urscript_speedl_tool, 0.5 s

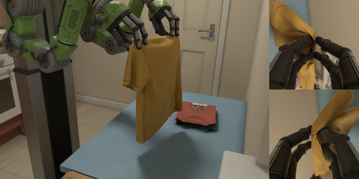R 13 143 754, 66 73 -19, -62 67 41, 0, tips 19 -5 148, 18 8 149, -18 6 148, -18 -10 148. L 144 143 955, 44 72 -54, 62 -67 -40, 0, tips 18 9 148, 18 -7 148, -18 -6 147, -18 5 147. Base. Camera 574, 0 36 93, 100 0 0

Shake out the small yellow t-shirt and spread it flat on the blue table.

speedl(in_tool([0.002, -0.001, 0.000, 0.00, 0.00, 0.00]), a=5) # right
rq_move(255) # right
set_thumb([0.000, 0.000, 0.000]) # right
set_index([0.000, 0.000, 0.000]) # right
set_middle([0.000, 0.000, 0.000]) # right
set_ring([0.000, 0.000, 0.000]) # right
speedl(in_tool([0.000, 0.001, 0.001, 0.00, 0.00, 0.00]), a=5) # left
rq_move(255) # left
set_thumb([0.000, 0.000, 0.000]) # left
set_index([0.000, 0.000, 0.000]) # left
set_middle([0.000, 0.000, 0.000]) # left
set_ring([0.000, 0.000, 0.000]) # left
set_base([0.000, 0.000, 0.000])
